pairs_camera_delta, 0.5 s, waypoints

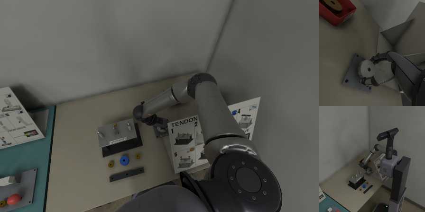R 14 116 770, 0 54 84, 100 2 -1, 50, tips 13 8 105, 20 71 106, 5 71 105, -8 34 54. Base. Head -24 57. Camera 744, 0 -54 -84

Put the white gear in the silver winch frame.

position x=+0 y=-15 z=-24 grip=-16 thumb thumb_x=+1 thumb_y=+17 thumb_z=-2 index index_x=-1 index_y=-10 index_z=-1 middle middle_x=+0 middle_y=-10 middle_z=-2 ring ring_x=+0 ring_y=+0 ring_z=-3 | base forward=+0 left=+0 turn_left=+0.0 | head pan=+0.0 tilt=-0.1
